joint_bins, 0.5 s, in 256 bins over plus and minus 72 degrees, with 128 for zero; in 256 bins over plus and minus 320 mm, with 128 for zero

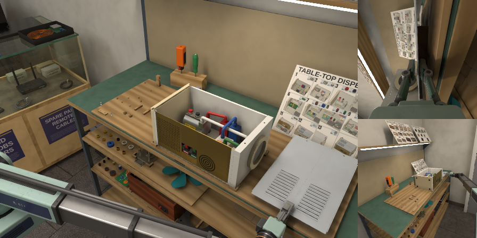R joints 68 85 214 214 92 -67 -6, 616 -819 41, 100 0 0, 0 0 -100, 12. Torso joints 486. Base. Camera -32 -926 829, 61 52 -60, 63 -77 -2

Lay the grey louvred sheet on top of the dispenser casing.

128 129 128 128 128 128 129 0 128 128 128 128
